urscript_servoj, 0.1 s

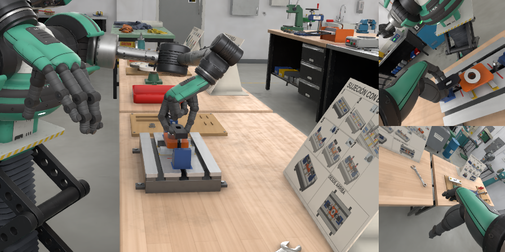R joints 114 90 -75 112 -93 83 -158, 468 -401 258, 0 1 -100, 100 0 0, 96, tips 15 -12 123, 21 106 124, 4 106 125, -13 107 122, -28 104 102. L joints 91 27 -71 79 118 -105 -89, 467 61 124, 0 -1 -100, 85 53 -1, 24, tips 15 -26 124, 23 -65 126, 6 -66 125, -10 -43 56, -22 -42 51. Torso joints 201. Base. Camera 880 -943 437, -34 90 -27, 93 37 4
servoj([1.9952, 1.5624, -1.3035, 1.9477, -1.6147, 1.4486, -2.7533]) # right
rq_move(0) # right
set_thumb([0.015, -0.012, 0.123]) # right
set_index([0.021, 0.106, 0.124]) # right
set_middle([0.004, 0.106, 0.125]) # right
set_ring([-0.013, 0.107, 0.122]) # right
set_little([-0.028, 0.104, 0.102]) # right
servoj([1.5895, 0.4750, -1.2325, 1.3780, 2.0531, -1.8368, -1.5541]) # left
rq_move(191) # left
set_thumb([0.015, -0.026, 0.124]) # left
set_index([0.023, -0.065, 0.126]) # left
set_middle([0.006, -0.066, 0.125]) # left
set_ring([-0.010, -0.043, 0.056]) # left
set_little([-0.022, -0.042, 0.051]) # left
set_torso([0.201])
set_base([0.000, 0.000, 0.0000])

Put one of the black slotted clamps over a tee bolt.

servoj([1.5897, 0.4715, -1.2368, 1.3680, 2.0483, -1.8435, -1.5569]) # left
rq_move(231) # left
set_thumb([0.017, -0.054, 0.114]) # left
set_index([0.021, -0.049, 0.121]) # left
set_middle([0.005, -0.052, 0.120]) # left
set_little([-0.021, -0.041, 0.051]) # left
set_base([0.000, 0.000, -0.0002])
